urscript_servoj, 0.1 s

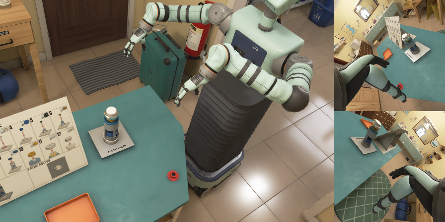R joints 39 63 -7 117 95 -116 76, 488 -321 203, 0 0 -100, 100 0 0, 81, tips 13 -10 103, 18 89 104, 3 90 105. L joints 103 51 -68 95 104 -101 97, 549 79 303, 0 0 -100, -100 4 0, 81, tips 13 10 103, 18 -89 104, 3 -90 105. Torso joints 282. Base. Camera 1175 534 1105, -49 -42 -76, -77 63 15
servoj([0.6766, 1.0915, -0.1215, 2.0384, 1.6620, -2.0255, 1.3202]) # right
rq_move(0) # right
set_thumb([0.013, -0.010, 0.103]) # right
set_index([0.018, 0.089, 0.104]) # right
set_middle([0.003, 0.090, 0.105]) # right
servoj([1.7920, 0.8816, -1.1902, 1.6660, 1.8139, -1.7630, 1.6927]) # left
rq_move(0) # left
set_thumb([0.013, 0.010, 0.103]) # left
set_index([0.018, -0.089, 0.104]) # left
set_middle([0.003, -0.090, 0.105]) # left
set_torso([0.282])
set_base([0.000, 0.000, 0.0000])

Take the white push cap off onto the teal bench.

servoj([0.6880, 1.0871, -0.1333, 2.0341, 1.6600, -2.0303, 1.3260]) # right
servoj([1.7853, 0.8853, -1.1874, 1.6622, 1.8108, -1.7574, 1.6825]) # left
set_base([0.004, 0.006, -0.0108])
